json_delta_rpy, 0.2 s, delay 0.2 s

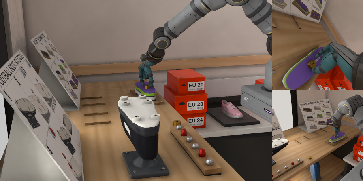R 502 -254 61, -1 0 -100, 34 -94 0, 20, tips 1 14 104, 13 58 105, 5 36 63. Base. Camera 783 1210 396, -16 -96 -23, -98 17 -3

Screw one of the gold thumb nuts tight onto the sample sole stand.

{"arm": {"position": {"x": -14.8, "y": 3.5, "z": 0.1}, "grip": 0.16, "thumb": {"thumb_x": 0.1, "thumb_y": 0.5, "thumb_z": 0.1}}, "base": {"forward": 0.3, "left": 0.0, "turn_left": 0.0}}
